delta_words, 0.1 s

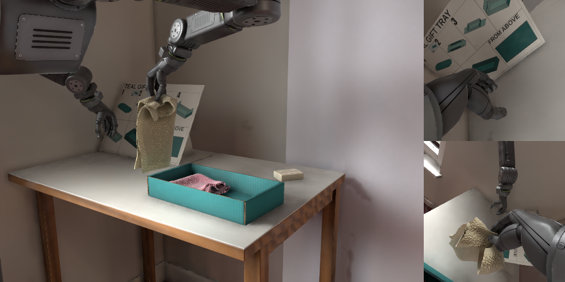R -154 97 1073, -4 100 3, -79 -5 61, 1, tips 14 39 101, 18 53 106, 5 52 106, -10 45 102, -23 46 92. L -356 229 1248, -4 100 -8, -51 -9 -86, 43, tips 12 -12 105, 18 -67 105, 3 -68 105, -11 -68 102, -24 -69 92. Base. Camera 1082, 0 20 98, 100 1 0

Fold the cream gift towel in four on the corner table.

R right 26 up 21 near 32 tipnear 2 cw 2 tipright 1 close 1t505534475i499473487m500485493r500499500l500500500 L right 0 open 1t500500500i500500500m500500500r500500500l500500500 B500500500
